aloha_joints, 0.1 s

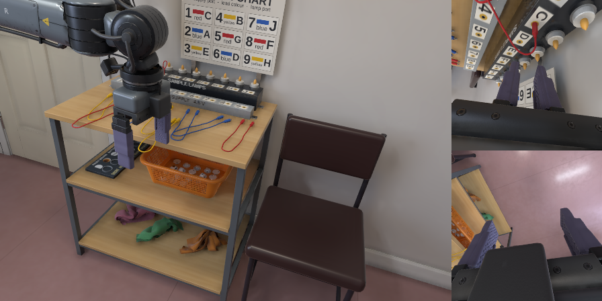R joints 19 -5 -16 71 2 -91 15, 524 -105 233, 0 0 -100, 0 -100 0, 94. L joints -48 72 -61 90 58 -25 93, 15 594 189, 48 39 -78, -51 85 11, 24. Torso joints 694. Base. Camera 869 -522 564, -34 78 -52, 89 45 9
[-0.835, 1.264, -1.065, 1.578, 1.020, -0.444, 1.618, 0.25, 0.327, -0.094, -0.275, 1.244, 0.032, -1.584, 0.258, 1.00, 0.694, 0.000, 0.000, 0.000]

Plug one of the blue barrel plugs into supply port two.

[-0.835, 1.424, -1.082, 1.817, 0.923, -0.579, 1.395, 0.25, 0.327, -0.093, -0.274, 1.246, 0.031, -1.585, 0.258, 1.00, 0.694, 0.000, 0.000, 0.000]
